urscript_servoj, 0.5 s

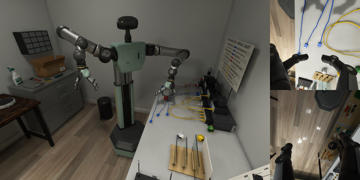R joints 32 130 -27 136 -72 30 56, 269 -469 346, 0 0 -100, 42 91 0, 126, tips 0 -75 145, 23 74 147, 0 74 147, -23 74 147. L joints 80 54 -88 122 -73 -8 28, 452 174 156, 9 -23 -97, 62 78 -12, 32, tips 0 25 129, 23 -102 129, 0 -24 130, -23 -102 129. Torso joints 797. Base. Camera 1191 -570 764, -77 43 -46, 49 87 -2
servoj([0.5559, 2.2636, -0.4651, 2.3784, -1.2563, 0.5304, 0.9800]) # right
rq_move(0) # right
set_thumb([0.000, -0.075, 0.145]) # right
set_index([0.023, 0.074, 0.147]) # right
set_middle([0.000, 0.074, 0.147]) # right
set_ring([-0.023, 0.074, 0.147]) # right
servoj([1.3980, 0.9403, -1.5445, 2.1255, -1.2752, -0.1421, 0.4862]) # left
rq_move(190) # left
set_thumb([0.000, 0.025, 0.129]) # left
set_index([0.023, -0.102, 0.129]) # left
set_middle([0.000, -0.024, 0.130]) # left
set_ring([-0.023, -0.102, 0.129]) # left
set_torso([0.797])
set_base([0.000, 0.000, 0.0000])

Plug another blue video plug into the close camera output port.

servoj([0.5589, 2.2647, -0.4670, 2.3798, -1.2559, 0.5310, 0.9797]) # right
servoj([1.3077, 0.6857, -1.6212, 1.9362, -1.1550, -0.2703, 0.1937]) # left
rq_move(191) # left
set_thumb([0.000, 0.026, 0.129]) # left
set_index([0.023, -0.103, 0.129]) # left
set_middle([0.000, -0.024, 0.131]) # left
set_base([0.000, 0.000, -0.0001])
